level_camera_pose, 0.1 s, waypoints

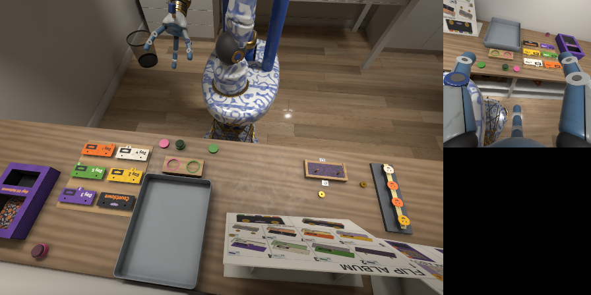R -191 472 623, -18 48 -86, -90 27 35, 142, tips 0 -82 147, 71 41 147, -71 41 147. Base. Camera 746, -2 88 48, 100 2 0
R452618406482548414410527535142t500500500i500500500m500500500 B500500500

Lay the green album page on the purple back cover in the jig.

R452618406481548414410527535142 B542482526
